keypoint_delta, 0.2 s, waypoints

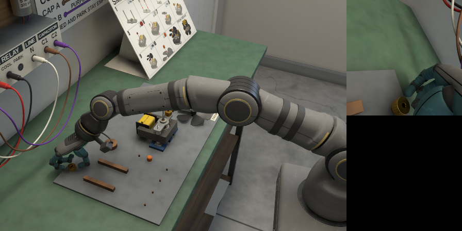R -242 739 673, 0 100 0, -98 0 -18, 20, tips 14 17 91, 14 62 92, 6 36 62. Base. Camera 1608, 2 63 77, 100 -3 0

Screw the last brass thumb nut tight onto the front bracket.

R500500500493500499507500501t500505500i500495500m500501499 B500500500
